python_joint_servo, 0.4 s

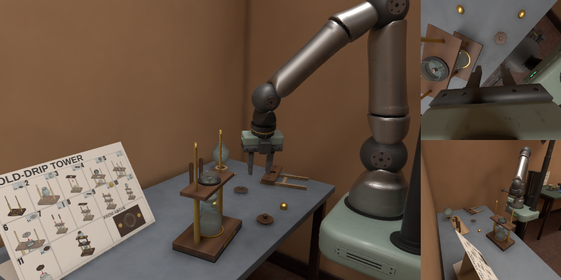R joints -6 2 34 132 -16 47 -82, 327 180 224, 13 -14 -98, -73 -69 0, 42. Torso joints 455. Base. Camera -89 929 550, 60 -75 -27, -78 -63 0
arm.servo_j([-0.098, 0.030, 0.595, 2.306, -0.287, 0.822, -1.437])
arm.gripper.move(0.042)
torso.move(0.455)
base.move(0.000, 0.000, 0.000)

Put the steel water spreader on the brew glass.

arm.servo_j([-0.095, 0.120, 0.509, 2.452, -0.809, 0.679, -1.096])
